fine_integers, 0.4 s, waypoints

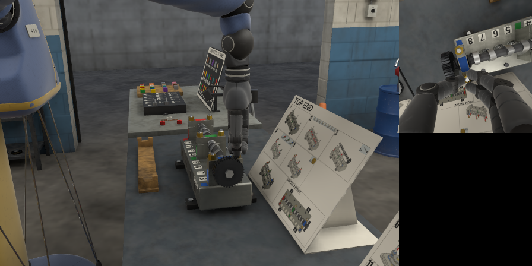R 751 -483 182, 1 0 -100, 27 96 0, 1, tips 0 -12 175, 15 11 177, -15 11 177. Base. Camera 561 -1335 513, 10 94 -31, 99 -11 -2
75061,-48326,18239,4308,30996,-4,76,0,-1195,17513,1517,1132,17687,-1517,1129,17682,0,0,0

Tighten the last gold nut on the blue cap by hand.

74809,-48097,18178,16077,26954,33,0,0,-1010,17408,1517,1092,17677,-1517,1126,17779,2,3,-1
